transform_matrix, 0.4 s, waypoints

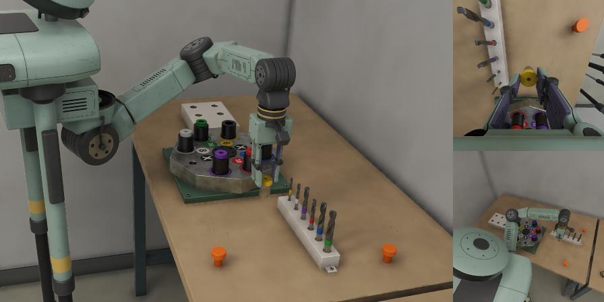R 550 -315 155, 0 -1 -100, -98 19 -1, 31. Base. Camera -100 -1281 787, 44 78 -44, 88 -46 5
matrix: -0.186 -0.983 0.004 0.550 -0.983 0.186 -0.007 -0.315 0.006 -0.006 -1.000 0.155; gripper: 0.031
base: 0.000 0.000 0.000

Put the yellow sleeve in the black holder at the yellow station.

matrix: -0.186 -0.983 0.000 0.593 -0.983 0.186 0.001 -0.168 -0.001 0.000 -1.000 0.186; gripper: 0.000
